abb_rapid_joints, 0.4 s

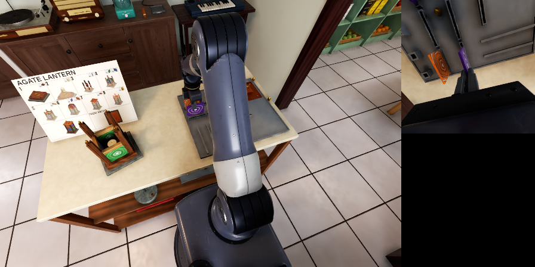R joints 3 49 77 0 54 86, 565 -27 113, -2 0 -100, -100 -1 2, 4. Torso joints 535. Base. Camera 8 130 757, 52 -18 -84, -33 -94 0
MoveAbsJ [3.2,49.1,77.3,0.2,54.4,86.4], vmax, fine, tool0;
g_MoveTo 4.3;
Set_torso [534.8];
Set_base [0.0,0.0,0.0];

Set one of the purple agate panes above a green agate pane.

MoveAbsJ [-4.8,40.9,80.6,0.6,58.9,91.5], vmax, fine, tool0;
g_MoveTo 0.0;
Set_base [0.0,0.1,0.0];
